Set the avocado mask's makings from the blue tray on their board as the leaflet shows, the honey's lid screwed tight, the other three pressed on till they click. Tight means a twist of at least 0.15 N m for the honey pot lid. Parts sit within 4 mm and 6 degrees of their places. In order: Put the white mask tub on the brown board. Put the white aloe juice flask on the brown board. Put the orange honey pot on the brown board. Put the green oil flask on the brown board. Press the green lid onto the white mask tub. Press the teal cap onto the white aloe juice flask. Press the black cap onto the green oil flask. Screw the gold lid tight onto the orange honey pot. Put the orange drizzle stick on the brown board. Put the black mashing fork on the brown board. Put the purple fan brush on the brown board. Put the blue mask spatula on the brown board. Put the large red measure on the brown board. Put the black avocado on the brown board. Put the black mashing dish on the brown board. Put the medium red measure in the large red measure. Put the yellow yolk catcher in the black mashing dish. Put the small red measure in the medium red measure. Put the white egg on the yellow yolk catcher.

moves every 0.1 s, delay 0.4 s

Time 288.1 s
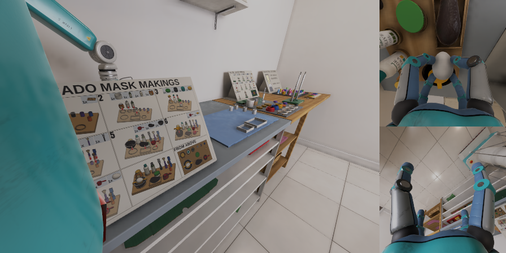C525 R629486207500600501436500577126t500427623i572500623m500572623r428500623e610451140 L425542377500600500600500506042t500527622i526500622m500472622r472500622e397446326 E550525

Li490502496r510502496
Li490502496r510502496
Li490502497r510502497
Li490502496r510503497
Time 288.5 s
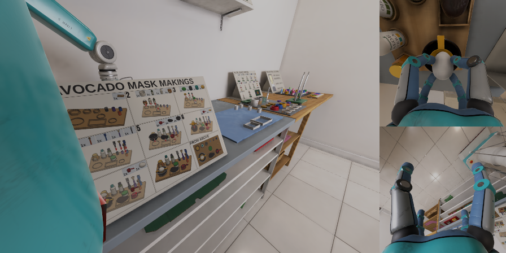C525 R629486207501600501436499577126t500427623i572500623m500572623r428500623e610451140 L425542377500600500600500506042t500527622i526500622m500472622r472500622e398446326 E550525

Li490502496r510503497
Li490502496r510503497
Lt500493498i490503497r510503497
Li490503497r510503497
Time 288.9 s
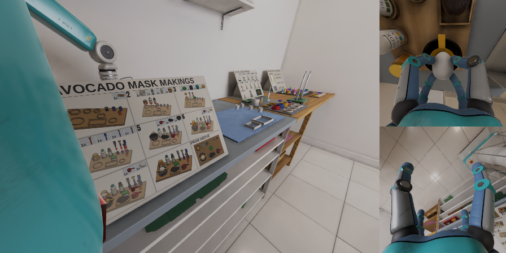C525 R629486207500600501436500577126t500427623i572500623m500572623r428500623e610451140 L425542377500600500600500506042t500527622i526500622m500472622r472500622e397446326 E550525

Li490503497r510503497
L499500499i490503496r510503496
L495507497499500498500i490503496r510503496
L492514495498500497500i490503496r510503497
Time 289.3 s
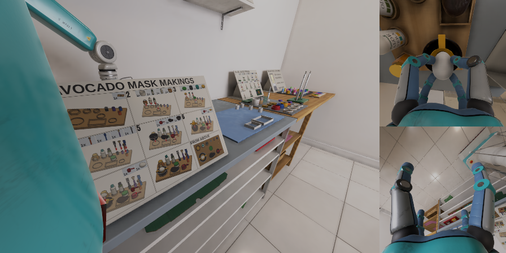C525 R629486207500600501436500577126t500427623i572500623m500572623r428500623e609451140 L425542377500600500600500506042t500527622i526500622m500472622r472500622e397446326 E550525

L493517496499500497500i490503496r510503497
L496518497i490503496r510503497
L498514498i490503496r510503497
L500509500i490503496r510503497
